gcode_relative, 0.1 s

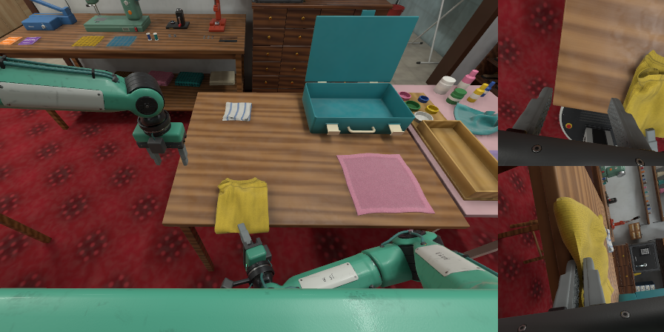R 374 22 16, 91 36 -19, 21 -1 98, 7. L 514 220 169, -1 1 -100, 0 -100 -1, 66. Base. Head 0 52. Camera 130 1 633, 62 0 -79, 0 -100 0

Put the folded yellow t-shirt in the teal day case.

T1 G91 G1 X1.1 Y0.1 Z4.2 A0.0 B1.0 C0.0 S7.7
